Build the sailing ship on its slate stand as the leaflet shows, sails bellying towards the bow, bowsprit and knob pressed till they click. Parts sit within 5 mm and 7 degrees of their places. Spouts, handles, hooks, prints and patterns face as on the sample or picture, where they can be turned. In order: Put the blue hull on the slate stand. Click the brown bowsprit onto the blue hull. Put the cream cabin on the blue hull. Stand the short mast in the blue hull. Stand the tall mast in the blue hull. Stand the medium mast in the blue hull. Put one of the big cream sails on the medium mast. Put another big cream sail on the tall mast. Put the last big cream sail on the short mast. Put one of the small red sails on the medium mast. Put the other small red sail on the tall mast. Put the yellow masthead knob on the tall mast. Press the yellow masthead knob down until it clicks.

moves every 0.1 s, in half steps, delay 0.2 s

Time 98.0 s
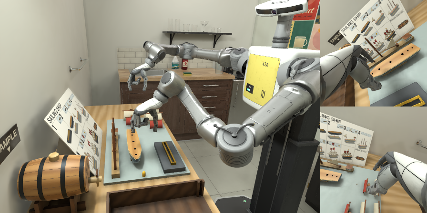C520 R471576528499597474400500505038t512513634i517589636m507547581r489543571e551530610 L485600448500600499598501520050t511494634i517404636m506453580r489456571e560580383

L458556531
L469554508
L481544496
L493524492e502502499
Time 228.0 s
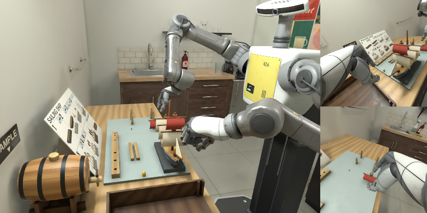C520 R503599510464593492477499597024t514523634i517579635m507547580r489543571e528494547 L528583388479588542592532478018t515473635i517425636m507453580r489457571e641576335

R493558531
R498544511
R501522504
hold
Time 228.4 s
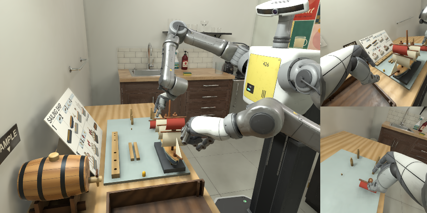C520 R499611522464593492478500598024t514523634i516579635m507547580r489543571e526502555 L528583388479588542592532478018t515473635i517425636m507453580r489457571e641576335

hold
hold
hold
R501510502t500501500
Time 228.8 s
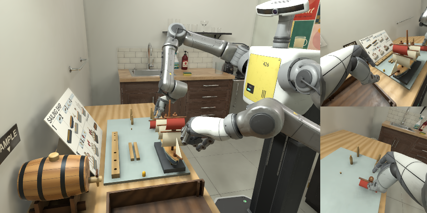C520 R499614522463593492478500598024t514523634i516579635m507547580r489543571e525504554 L528583388479588542592532478018t515473635i517425636m507453580r489457571e641576335

R501520502t501505500i500496500
R503524501
R503520503500502500500t501504500i500496500
R503512503t501504500i500496500
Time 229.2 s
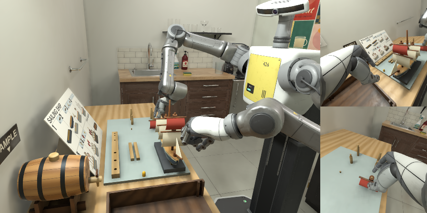C520 R498617522463593492478500598020t514525634i517578635m507547580r489543571e525506554 L528583388479588542592532478018t515473635i517425636m507453580r489457571e641576335

Ri500496500
Rt501503500i500496500
Rt501503500i500496500
Rt501503500i500496500
